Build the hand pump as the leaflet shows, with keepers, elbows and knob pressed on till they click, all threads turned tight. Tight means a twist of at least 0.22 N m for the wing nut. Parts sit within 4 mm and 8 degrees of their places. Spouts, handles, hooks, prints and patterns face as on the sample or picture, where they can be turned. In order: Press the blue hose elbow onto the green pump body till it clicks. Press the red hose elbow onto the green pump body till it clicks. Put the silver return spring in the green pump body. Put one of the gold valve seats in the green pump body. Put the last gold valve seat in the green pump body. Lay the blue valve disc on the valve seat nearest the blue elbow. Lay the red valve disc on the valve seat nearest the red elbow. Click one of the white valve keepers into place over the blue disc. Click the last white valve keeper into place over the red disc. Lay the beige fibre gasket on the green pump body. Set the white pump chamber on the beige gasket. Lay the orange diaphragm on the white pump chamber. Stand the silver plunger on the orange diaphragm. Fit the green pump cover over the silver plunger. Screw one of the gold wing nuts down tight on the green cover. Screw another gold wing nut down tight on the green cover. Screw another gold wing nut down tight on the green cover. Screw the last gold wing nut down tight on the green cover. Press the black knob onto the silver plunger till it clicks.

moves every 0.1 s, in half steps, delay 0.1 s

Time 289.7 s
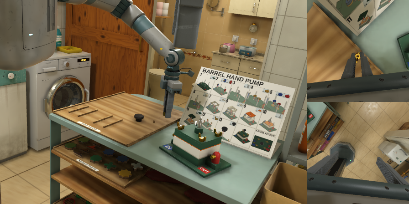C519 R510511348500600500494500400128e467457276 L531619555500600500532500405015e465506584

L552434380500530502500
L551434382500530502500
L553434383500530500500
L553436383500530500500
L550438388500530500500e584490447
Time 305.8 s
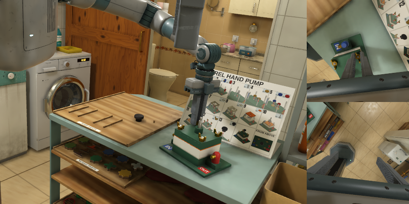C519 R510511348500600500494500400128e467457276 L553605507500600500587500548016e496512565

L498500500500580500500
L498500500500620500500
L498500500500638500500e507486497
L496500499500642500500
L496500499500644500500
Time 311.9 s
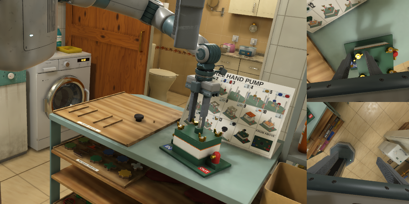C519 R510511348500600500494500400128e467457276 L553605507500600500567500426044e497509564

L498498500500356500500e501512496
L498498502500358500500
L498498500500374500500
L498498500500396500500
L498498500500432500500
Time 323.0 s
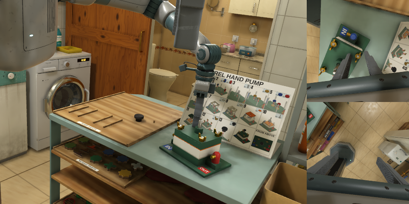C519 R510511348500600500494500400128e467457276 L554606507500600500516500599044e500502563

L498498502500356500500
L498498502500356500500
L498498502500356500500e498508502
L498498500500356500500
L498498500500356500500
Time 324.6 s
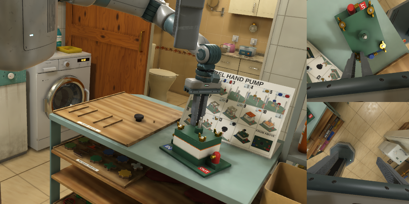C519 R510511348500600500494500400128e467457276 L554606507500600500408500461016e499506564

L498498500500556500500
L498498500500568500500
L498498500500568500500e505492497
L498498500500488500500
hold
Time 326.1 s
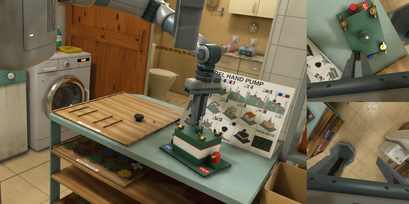C519 R510511348500600500494500400128e467457276 L553606507500600500411500454017e498506564

hold
hold
L498498500502474500500
L498498500502452500500
L498498500502434500500
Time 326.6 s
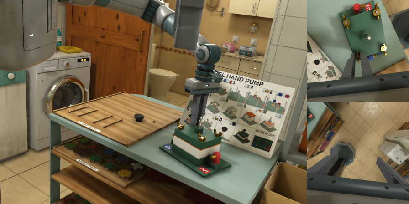C519 R510511348500600500494500400128e467457276 L553606507500600500415500447017e498507564

L498498500500430500500
L498498502500440498500
L498498502500452498500
L498498502500460498500
L498498502500462500500e508498494
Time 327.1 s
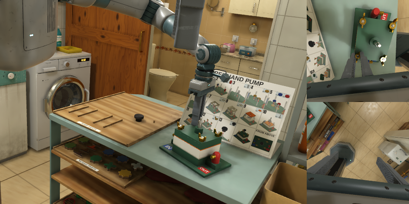C519 R510511348500600500494500400128e467457276 L554606507500600500445500417016e498508564

L498498502500472500500
hold
L498498502500492500500
hold
hold
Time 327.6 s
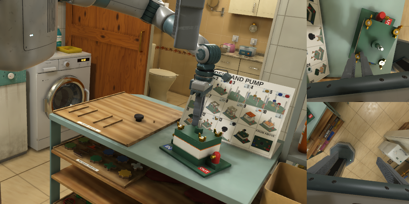C519 R510511348500600500494500400128e467457276 L554606507500600500456500410016e498507564

L498498502500512500500
L498498502500526500500
L498498502500528500500
hold
hold
hold
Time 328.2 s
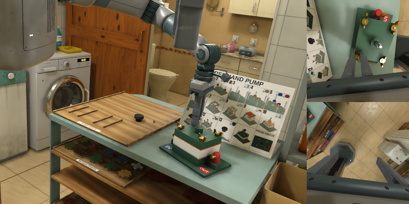C519 R510511348500600500494500400128e467457276 L553606507500600500447500415016e498507564

hold
L498498500500504500524
L498496500
L496484501
L493472505500502498518
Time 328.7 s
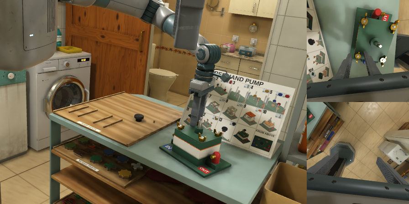C519 R510511348500600500494500400128e467457276 L553605507500600500446500416040e498507564

L480464518500500498500
L461470534500498500500
L437488560500496500500
L420508580500494500500
L405524595500494500500
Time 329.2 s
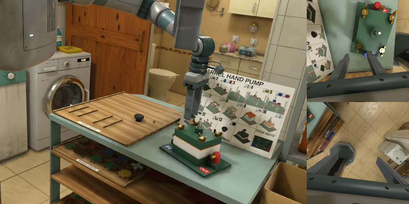C519 R510511348500600500494500400128e467457276 L547601514501600500447500415058e492505570

L399532600500494500500
L395534603500494502500
L395534603500494502500
L395532603500494500500
L395532603502494500500
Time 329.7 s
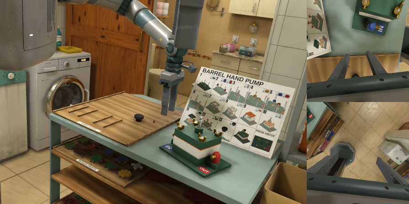C519 R510511348500600500494500400128e467457276 L526608536500600500450500413058e468504583

L395530601500492500500
L399530600
L408530588500494500500
L424530573
L450532548502496500500
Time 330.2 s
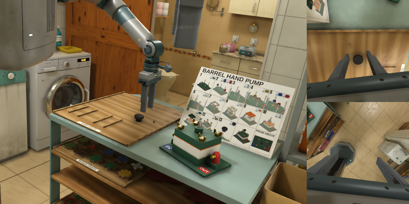C519 R510511348500600500494500400128e467457276 L505615557500600500454500411058e445500591

L473530527
L490522510
L496510501500500500500
hold
hold
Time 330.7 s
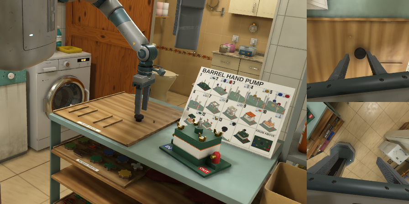C519 R510511348500600500494500400128e467457276 L500620562500600500456500410058e441499591

hold
L498498500
hold
L497502497
L490506490500498500500
L488520489
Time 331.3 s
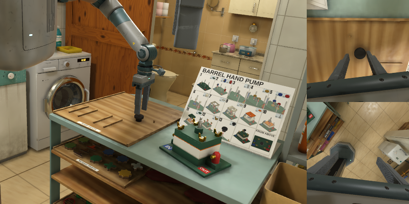C519 R510511348500600500494500400128e467457276 L500620562500600500456500410058e441499591

L490536492
L495546497
L497542497
L498528498
L498514498
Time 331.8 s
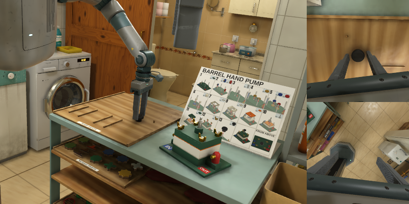C519 R510511348500600500494500400128e467457276 L499627560500600500456500410058e444502591

L498502500500500500483
hold
hold
hold
L501490496
L504476493
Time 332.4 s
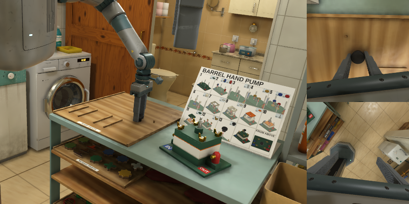C519 R510511348500600500494500400128e467457276 L499629560500600500456500410042e445502590

L515460477
L533448452
L556440424e549502491
L573434402
L584428392
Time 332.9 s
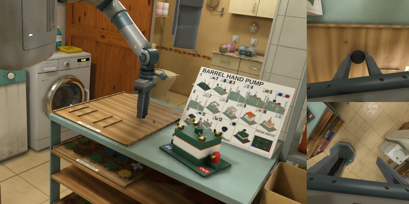C519 R510511348500600500494500400128e467457276 L504621554500600500456500410042e447502590

L587426388
L587426386
L585426386
L585428386e616498450
L587426386e617490444
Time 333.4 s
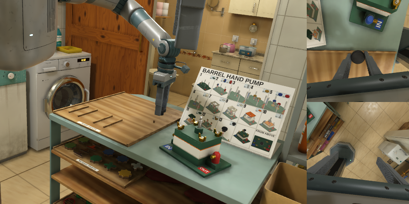C519 R510511348500600500494500400128e467457276 L522606531500600500457500410042e467503584

L587426386
L587426386500502500500
L585428388
L582432393
L571446405
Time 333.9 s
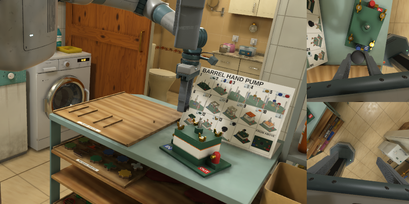C519 R510511348500600500494500400128e467457276 L541591506500600500456500410042e491501571

L558468423
L541496446
L522520468e532508466
L509528486
hold
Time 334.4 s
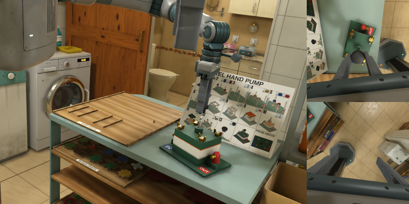C519 R510511348500600500494500400128e467457276 L553586491499600500456500410042e505500558

hold
L498500502
hold
hold
L498504502
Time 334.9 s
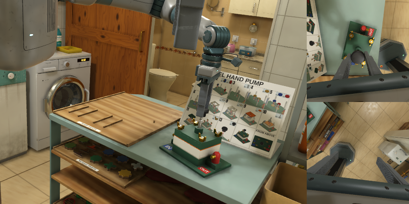C519 R510511348500600500494500400128e467457276 L554589490500600500456500410042e505501557

L498510502500500498490
L498518502500500498490
L498520502500500498490
L498522500
L498522500
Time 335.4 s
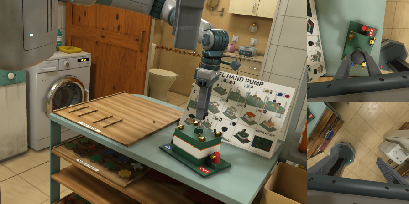C519 R510511348500600500494500400128e467457276 L554592490500600500456501410042e505502557

L498522500
L498526502
L498534502
L498540502
L498540502
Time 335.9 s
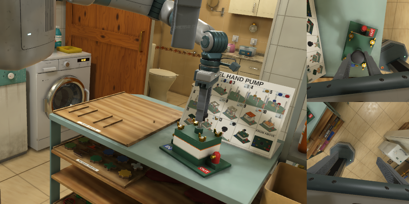C519 R509511348500600500494500400128e467457276 L554593490501600500456501410041e506504557

L498538502500500502500
L498530502
L498520502
L498510502
L498502502
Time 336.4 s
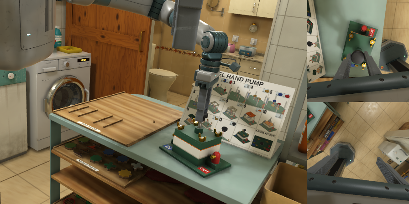C519 R510511348500600500494500400128e467457276 L554593490501600500456500410041e506504557

hold
hold
hold
hold
hold
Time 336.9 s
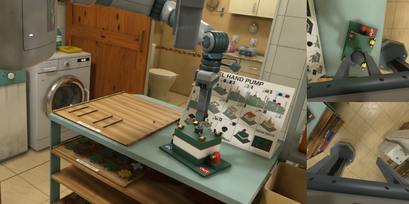C519 R510511348500600500494500400128e467457276 L554593490500600500456500410041e506504557

L498498500
hold
hold
hold
L498498502500500500512
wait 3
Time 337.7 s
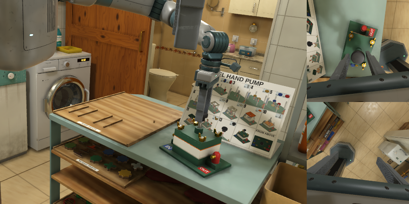C519 R510511348500600500494500400128e467457276 L554593490500600500456500410053e505504557

hold
L498488500
L496472501
L493444505
L490420510500500500516
L475412529
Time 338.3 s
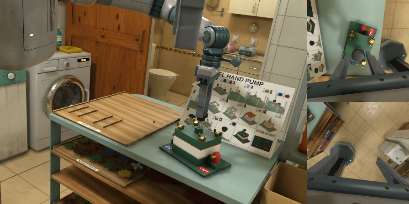C519 R510511348500600500494500400128e467457276 L553587491500600500456500410053e505502558

L458420552
L441438573
L433454579
L441466569
L456476551
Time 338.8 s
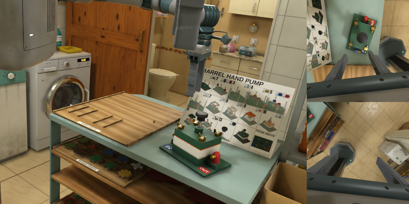C519 R510511348500600500494500400128e467457276 L544573503501600500456500410069e494495569

L475486529
L489494514
L495498503
hold
hold
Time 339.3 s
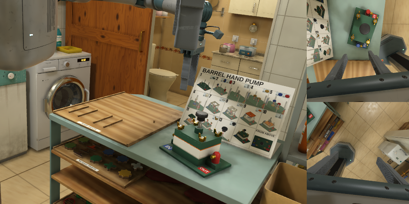C519 R510511348500600500494500400128e467457276 L540571508500600500456500410069e487494574

hold
hold
hold
hold
hold
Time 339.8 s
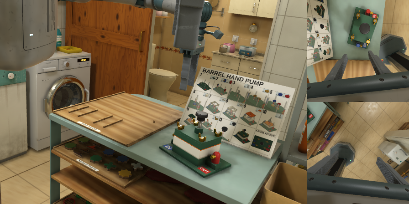C519 R510511348500600500494500400128e467457276 L540571508500600500456500410069e487494574

hold
hold
hold
hold
hold
